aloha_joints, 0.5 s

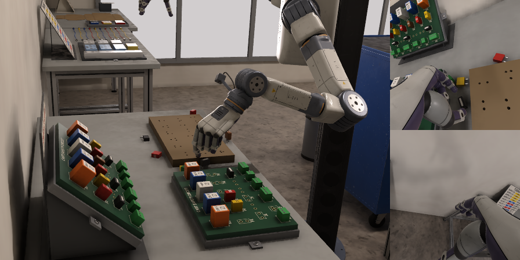R joints 114 27 -97 92 -103 78 -112, 614 -64 327, 0 0 -100, 100 0 0, 96, tips 15 -12 123, 21 106 124, 4 106 125, -13 107 122, -28 104 102. L joints -34 33 55 115 44 -73 26, 304 610 48, 12 -12 -99, -68 -73 0, 21, tips 15 -22 124, 15 -72 125, 6 -43 74, -10 -40 66, -21 -39 59. Torso joints 727. Base. Camera 149 1815 554, 14 -93 -35, -99 -17 4
[-0.588, 0.585, 0.963, 2.004, 0.759, -1.272, 0.450, 0.22, 0.015, -0.022, 0.124, 0.015, -0.072, 0.125, 0.006, -0.043, 0.074, -0.010, -0.040, 0.066, -0.021, -0.039, 0.059, 1.988, 0.465, -1.694, 1.611, -1.789, 1.357, -1.959, 1.00, 0.015, -0.012, 0.123, 0.021, 0.106, 0.124, 0.004, 0.106, 0.125, -0.013, 0.107, 0.122, -0.028, 0.104, 0.102, 0.727, 0.000, 0.000, 0.000]

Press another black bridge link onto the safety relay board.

[-0.586, 0.565, 0.946, 1.986, 0.752, -1.235, 0.430, 0.22, 0.016, -0.022, 0.124, 0.015, -0.072, 0.125, 0.006, -0.043, 0.074, -0.010, -0.040, 0.066, -0.022, -0.039, 0.059, 1.987, 0.465, -1.694, 1.611, -1.789, 1.357, -1.959, 1.00, 0.015, -0.012, 0.123, 0.021, 0.106, 0.124, 0.004, 0.106, 0.125, -0.013, 0.107, 0.122, -0.028, 0.104, 0.102, 0.727, 0.000, 0.000, 0.000]
